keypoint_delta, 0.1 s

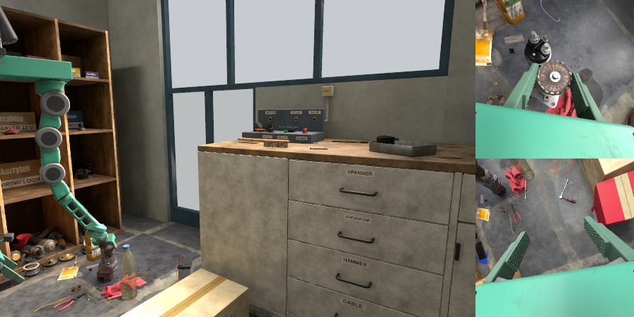R -807 563 1008, 35 82 45, 71 9 -70, 104. L -771 788 1685, -7 71 70, 100 0 9, 57. Base. Camera 988, 0 15 99, 100 1 0

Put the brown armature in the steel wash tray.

R499500500 L501457500487499500512499502 B500500500
